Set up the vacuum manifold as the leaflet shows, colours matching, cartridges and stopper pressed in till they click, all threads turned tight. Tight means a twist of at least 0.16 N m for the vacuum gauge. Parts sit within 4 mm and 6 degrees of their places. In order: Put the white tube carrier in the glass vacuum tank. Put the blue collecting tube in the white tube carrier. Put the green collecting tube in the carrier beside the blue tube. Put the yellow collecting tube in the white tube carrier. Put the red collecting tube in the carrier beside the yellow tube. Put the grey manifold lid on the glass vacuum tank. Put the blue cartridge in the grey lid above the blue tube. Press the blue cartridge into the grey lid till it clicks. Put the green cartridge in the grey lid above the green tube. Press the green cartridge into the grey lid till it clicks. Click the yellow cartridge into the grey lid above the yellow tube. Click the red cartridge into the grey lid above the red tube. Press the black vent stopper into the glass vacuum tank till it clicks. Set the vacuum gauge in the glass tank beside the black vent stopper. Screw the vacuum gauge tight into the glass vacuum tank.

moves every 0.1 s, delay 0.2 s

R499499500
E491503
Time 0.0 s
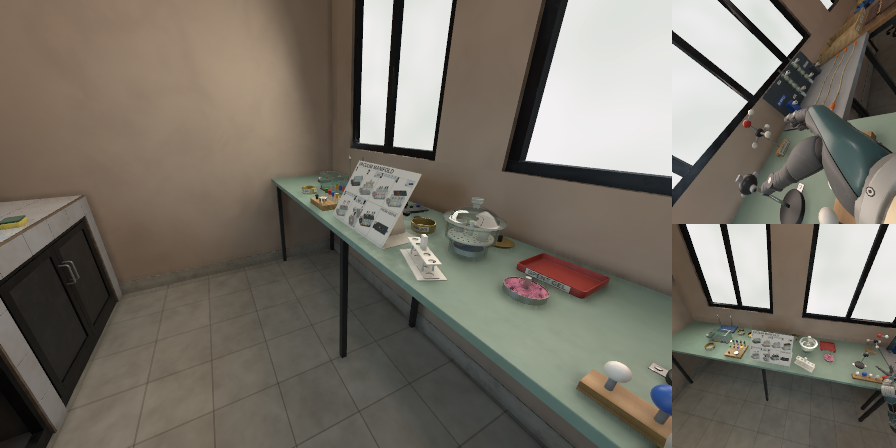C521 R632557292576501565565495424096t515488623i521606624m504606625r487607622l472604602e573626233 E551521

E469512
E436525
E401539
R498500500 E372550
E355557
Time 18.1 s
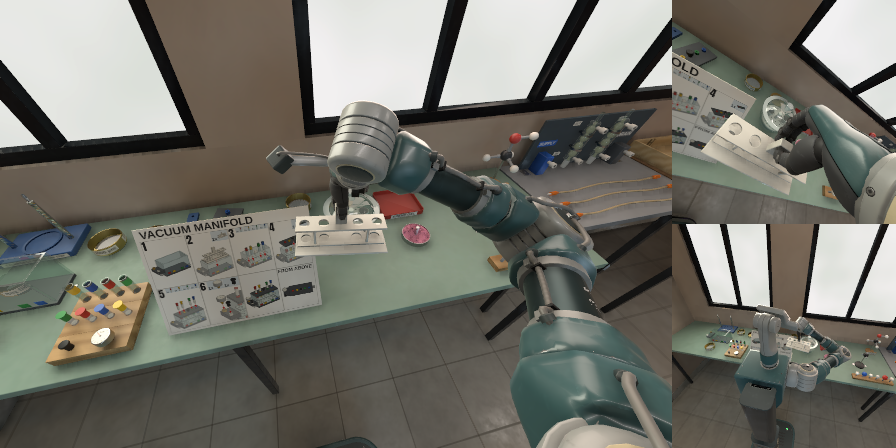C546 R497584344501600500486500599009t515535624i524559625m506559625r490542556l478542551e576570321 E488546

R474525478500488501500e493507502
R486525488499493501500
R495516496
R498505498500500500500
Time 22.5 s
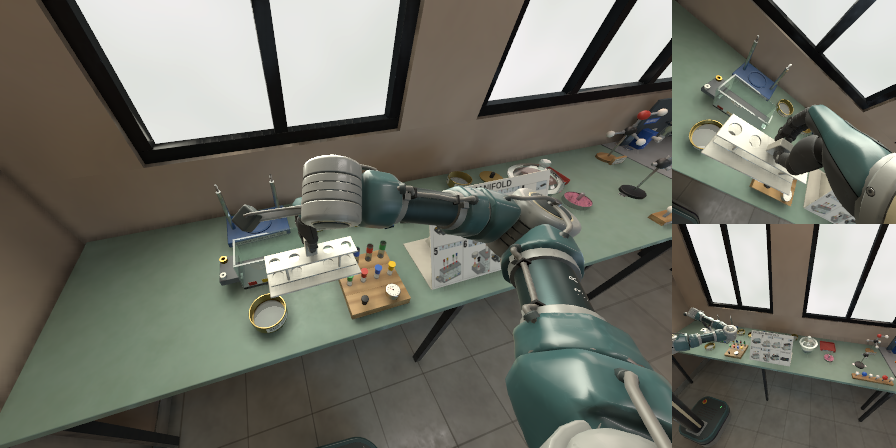C546 R487594335500600500469500595009t515535624i524558625m506559625r489543556l478542551e574570322 E488546

B501535498
B501530498
B501525499
B501520499
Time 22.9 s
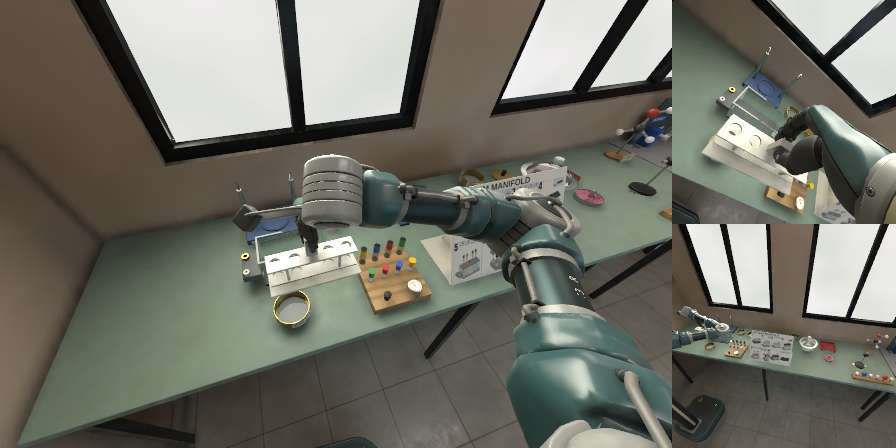C546 R487594335500600500468500595009t515535624i524558625m506559625r489543556l478542551e574570322 E488546

B501515499
B500510499
hold
hold
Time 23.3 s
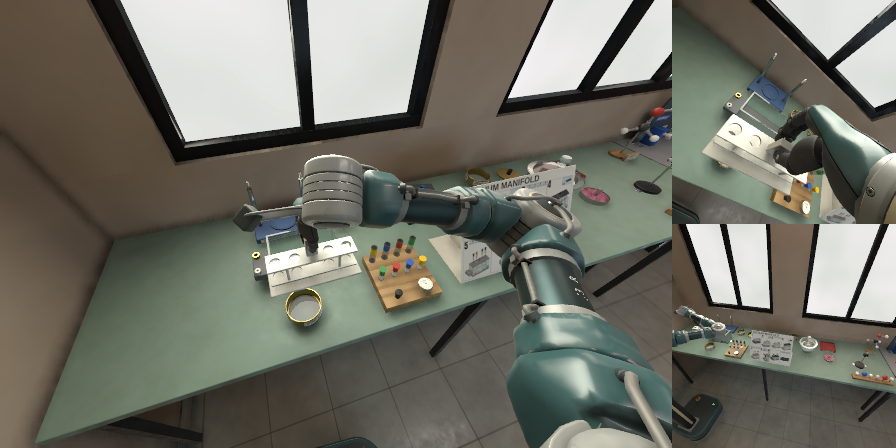C546 R487594335500600500469500595009t515535624i524558625m506559625r489543556l478542551e574570322 E488546

hold
hold
hold
hold
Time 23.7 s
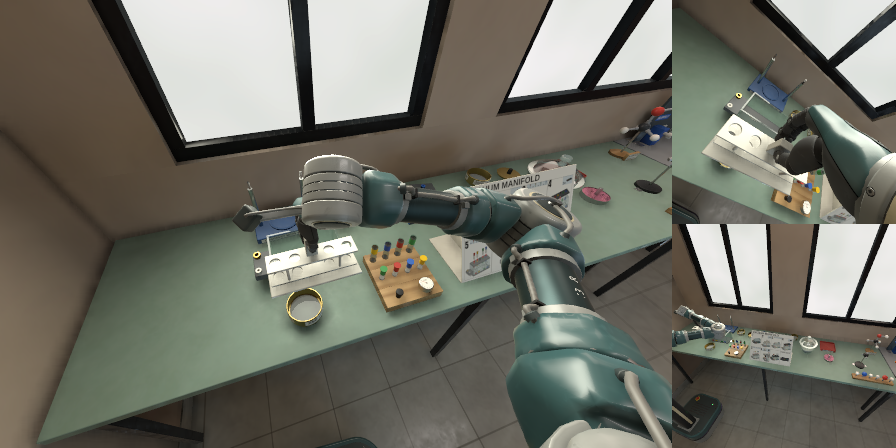C546 R486594335500600500468500595009t515535624i524558625m506559625r489543556l478542551e573570322 E488546

R496502510
R494506523
R490511536t503515495m499491495
R487513544501501500500
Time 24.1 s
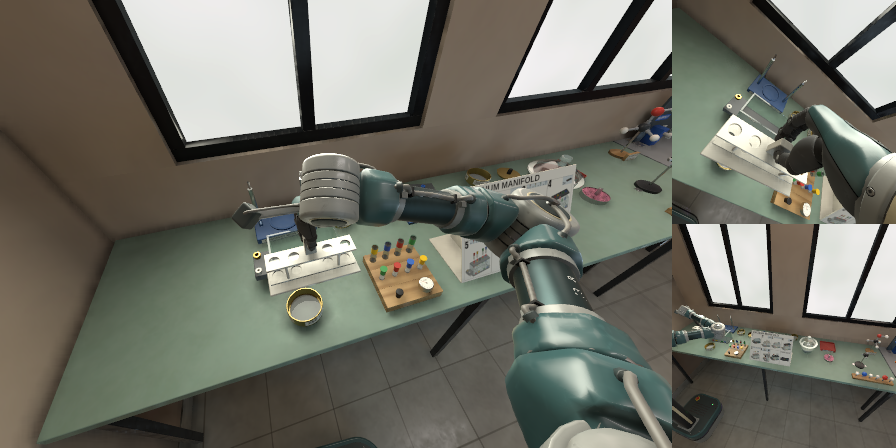C546 R485595340500600500469500595009t515535624i524558625m506559625r489543556l478542551e572571323 E488546

R486514548
R486514549501501501500e488503504
R487514548t501516495m500493497e485501505
R487515547
